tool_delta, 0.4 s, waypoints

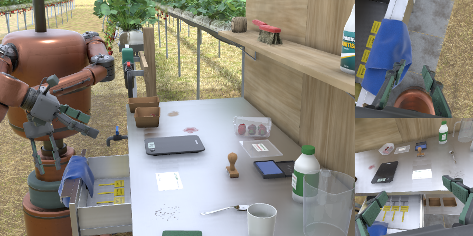R -260 383 1161, 79 53 30, 35 1 -94, 138. L -497 624 1431, 24 92 -29, -97 20 -16, 49. Camera 1484, -1 30 95, 100 2 0

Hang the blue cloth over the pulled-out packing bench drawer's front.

R500500500500500500500 L499488409500500500553
